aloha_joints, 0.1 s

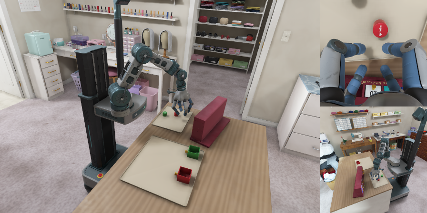R joints 59 -109 23 104 13 46 0, 454 138 63, 19 -1 -98, 75 65 13, 51, tips 0 -35 157, 37 0 158, 0 35 157, -35 0 158. Torso joints 525. Base. Camera 765 -961 744, -35 79 -50, 90 43 5
[1.036, -1.906, 0.409, 1.808, 0.218, 0.802, -0.008, 0.32, 0.000, -0.035, 0.157, 0.037, 0.000, 0.158, 0.000, 0.035, 0.157, -0.035, 0.000, 0.158, 0.525, 0.000, 0.000, 0.000]

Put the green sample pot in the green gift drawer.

[1.134, -2.006, 0.334, 1.881, 0.111, 0.872, 0.057, 0.30, 0.000, -0.033, 0.157, 0.034, 0.000, 0.158, 0.000, 0.034, 0.157, -0.034, 0.000, 0.158, 0.525, 0.000, 0.000, 0.000]
